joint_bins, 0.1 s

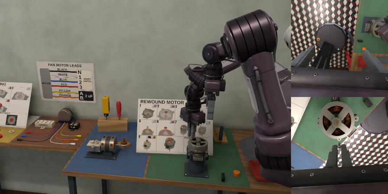R joints 119 29 -118 104 -72 21 90, 472 -125 1020, 0 -1 -100, -95 31 0, 8. L joints 163 16 -117 114 -55 62 -145, 343 22 1227, 0 0 -100, 41 -91 0, 110. Torso joints 754. Base. Camera 20 895 1606, 54 -77 -35, -82 -57 0

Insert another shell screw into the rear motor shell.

123 127 127 127 131 123 128 13 128 128 128 128 128 128 128 255 128 128 128 128
